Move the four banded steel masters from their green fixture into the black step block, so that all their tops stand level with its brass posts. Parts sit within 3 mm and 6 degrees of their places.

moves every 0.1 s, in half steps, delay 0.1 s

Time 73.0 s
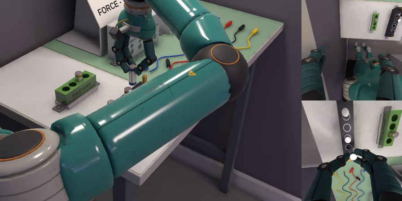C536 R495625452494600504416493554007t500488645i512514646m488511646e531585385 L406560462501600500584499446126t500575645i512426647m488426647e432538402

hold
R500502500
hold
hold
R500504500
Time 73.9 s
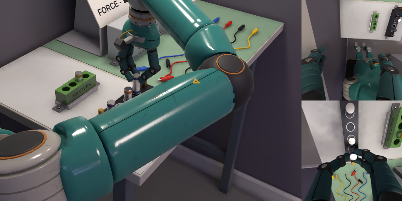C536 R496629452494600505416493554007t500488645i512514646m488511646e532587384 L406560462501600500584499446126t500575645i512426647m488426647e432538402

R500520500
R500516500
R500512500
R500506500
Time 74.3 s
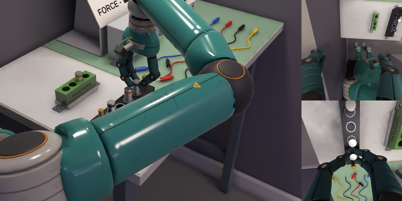C536 R496633452494600505416493554007t500488645i512514646m488511646e533590384 L406560462501600500584499446126t500575645i512426647m488426647e432538402

hold
hold
R501502502t500507497i500493497m500495498
Rt500503499i500498499m500498499
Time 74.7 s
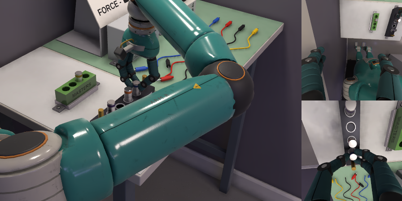C536 R496634452494600505416492554007t500488645i512514646m488511646e533590384 L406560462501600500584499446126t500575645i512426647m488426647e432538402

Rt500499500i500501500m500501500
Rt500498500i500502500m500502500
R500502500t500497500i500503500m500503500
Rt500496500i500504500m500504500
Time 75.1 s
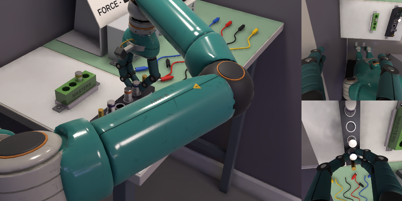C536 R496634452494600505416492554011t500486646i512516646m488513646e533590384 L406560462501600500584499446126t500575645i512426647m488426647e432538402

Rt500494500i500506500m500507500
Ri500503500m500505500
Ri500501500
Ri500499500
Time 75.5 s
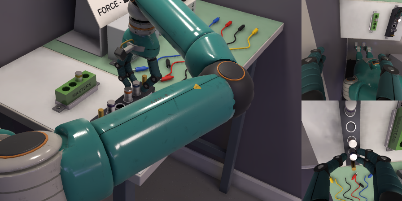C536 R496634452494600505416492554023t500480646i512521646m488519646e533590384 L406560462501600500584499446126t500575645i512426647m488426647e432538402

R500498500
R500484500
R497468502
R476460508
R452460515e472470533
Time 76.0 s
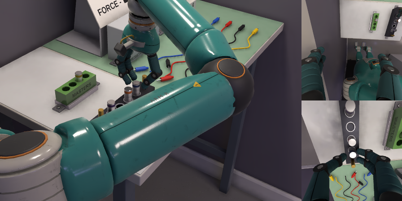C536 R496631452494600505416492554023t500479646i512520646m488519646e532589384 L406560462501600500584499446126t500575645i512426647m488426647e432538402

R429474525499500498500
R414492531
R409500532499500498500
R409500532
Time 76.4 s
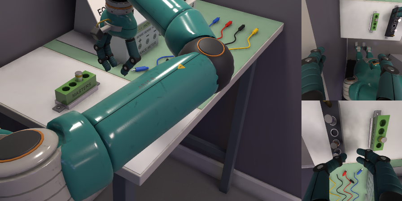C536 R481625457495600504416493554023t500479646i512520646m488519646e524584394 L406560462501600500584499446126t500575645i512426647m488426647e432538402

R411508531
R417518529500500500500
R447536519e462510526
R480548507
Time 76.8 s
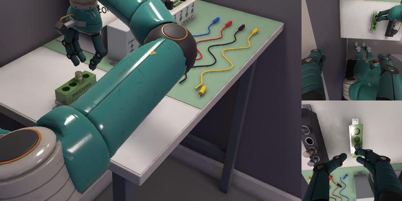C536 R462627464495600503416495554023t500479646i512520646m488519646e510584405 L406560462501600500584499446126t500575645i512426647m488426647e432538402

R498542501500500500500
R500530500
R500514500
hold
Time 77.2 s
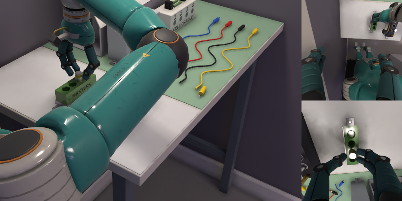C536 R459636465496600503416495554023t500479646i512520646m488519646e508589406 L406560462501600500584499446126t500575645i512426647m488426647e432538402

hold
hold
Rt500505500i500496500m500495500
hold
Rt500505500i500495500m500495500
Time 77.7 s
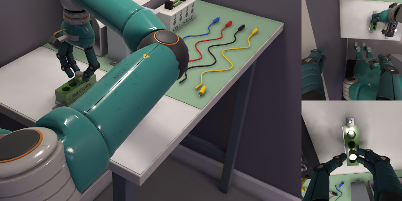C536 R459636465496600503416495554021t500480646i512519646m488518647e508589406 L406560462501600500584499446126t500575645i512426647m488426647e432538402

Rt500505500i500495500m500495500
Ri500495500
Rt500503499i500499499m500498499
Rt500508497i500495498m500495498
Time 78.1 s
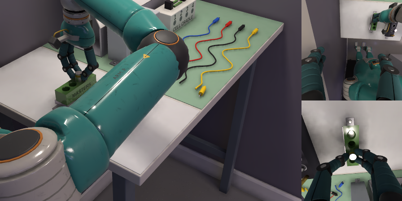C536 R459636465496600503416495554011t500486646i512514647m488513647e508589406 L406560462501600500584499446126t500575645i512426647m488426647e432538402

Rt500513494i500491496m500491496
R500494500t500514493i500489496m500490496
R500484500t500514494i500488496m500489496
R500470500m500490496
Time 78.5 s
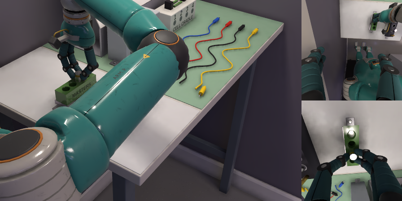C536 R459636465496600503416495554007t500488645i512514646m488511646e508588406 L406560462501600500584499446126t500575645i512426647m488426647e432538402

R500458500i500488495
R510452493
R530452480
R550464461
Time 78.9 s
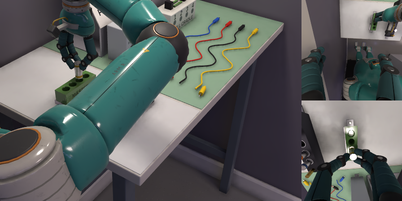C536 R460628464496600503416495554007t500488645i512514646m488511646e508584405 L406560462501600500584499446126t500575645i512426647m488426647e432538402

R563484441e569496449
R566498427501500502500e579500435
R562500422
R561504428
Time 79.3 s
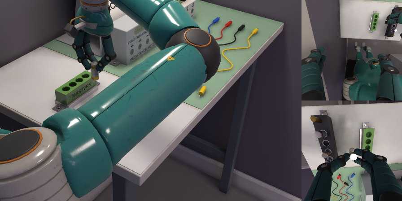C536 R473623452495600504416494554007t500488645i512514646m488511646e523583395 L406560462501600500584499446126t500575645i512426647m488426647e432538402

R563516441
R553522461
R529528482
R509524496
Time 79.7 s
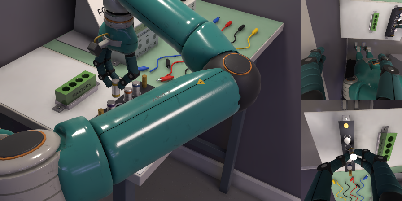C536 R487626439495600504416493554007t500488645i512514646m488511646e535586380 L406560462501600500584499446126t500575645i512426647m488426647e432538402

R500512500
hold
R500500500
hold
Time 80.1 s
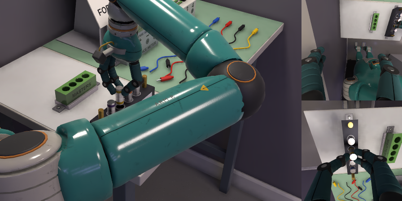C536 R487629439495600504416494554007t500488645i512514646m488511646e535587380 L406560462501600500584499446126t500575645i512426647m488426647e432538402

R501502502498500501500
R503506500500500503500
R502512499500500503500
R502514499
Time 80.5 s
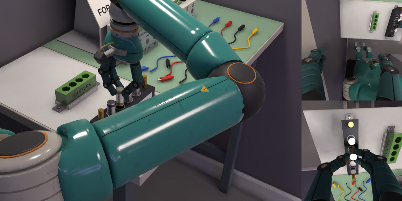C536 R487630439494600503416493554007t500488645i512514646m488511646e536588379 L406560462501600500584499446126t500575645i512426647m488426647e432538402

R500516500
R500516500
R500512500
R500506500
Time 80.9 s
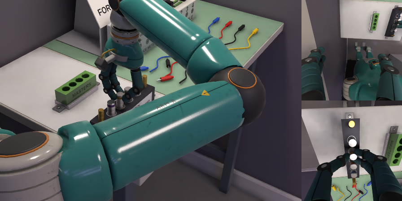C536 R487633439494600503416493554007t500488645i512514646m488511646e536590379 L406560462501600500584499446126t500575645i512426647m488426647e432538402

hold
hold
Rt500507497i500494498m500495498
Rt500501500i500499500m500500501
Rt500498500i500501500m500502500
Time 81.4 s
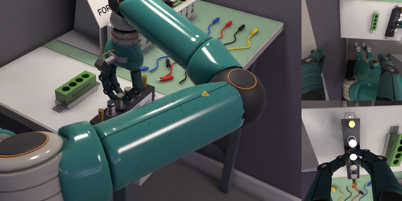C536 R487634439494600503416493554008t500488645i512514646m488511646e536590379 L406560462501600500584499446126t500575645i512426647m488426647e432538402

Rt500497500i500503500m500503500
Rt500496500i500504500m500504500
Rt500491500i500508500m500509500
Rt500484500i500516500m500517500
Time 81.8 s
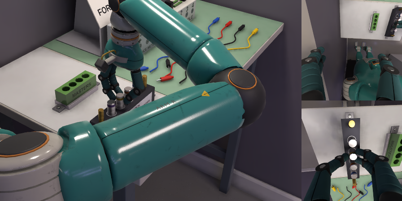C536 R488634439494600503416493554018t500482645i512519646m488516646e536590379 L406560462501600500584499446126t500575645i512426647m488426647e432538402

Rt500479500i500521500m500522500
Ri500515500
hold
Rt500496500
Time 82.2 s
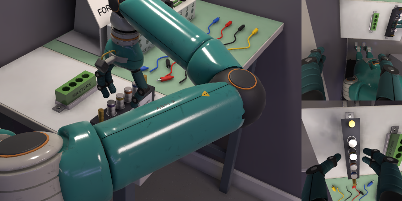C536 R487634439494600503416493554055t500463645i512537647m488535646e536590379 L406560462501600500584499446126t500575645i512426647m488426647e432538402

hold
R500492500
R500480500
R500460500
R499440498
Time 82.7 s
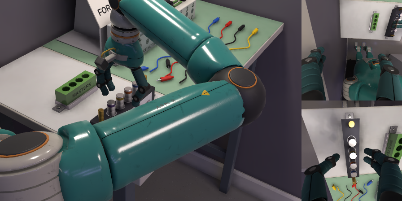C536 R487632439493600503416493554059t500461646i512538647m488538646e536589379 L406560462501600500584499446126t500575645i512426647m488426647e432538402

R492430493
R484432482e495444496
R482446479e497442490
R484464482e498464491
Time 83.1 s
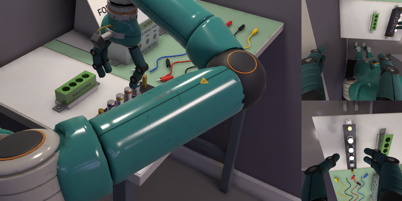C536 R486618437494600503416493554059t500461646i512538647m488538646e535580379 L406560462501600500584499446126t500575645i512426647m488426647e432538402

R487482489
R495494496
R499500498
hold
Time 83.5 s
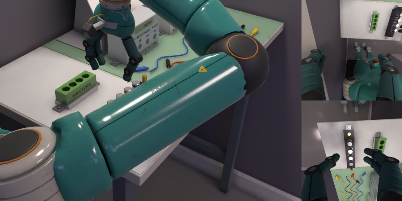C536 R483613434494600503416493554059t500461646i512538647m488538646e534575379 L406560462501600500584499446126t500575645i512426647m488426647e432538402

hold
hold
hold
hold
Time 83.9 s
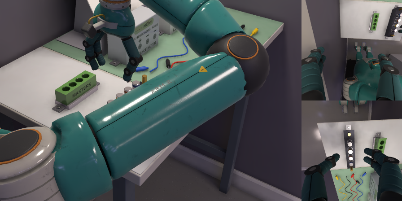C536 R483613434494600503416493554059t500461646i512538647m488538646e534575379 L406560462501600500584499446126t500575645i512426647m488426647e432538402

hold
hold
hold
hold
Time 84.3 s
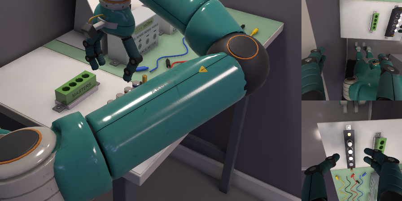C536 R483613434494600503416493554059t500461646i512538647m488538646e534575379 L406560462501600500584499446126t500575645i512426647m488426647e432538402

done
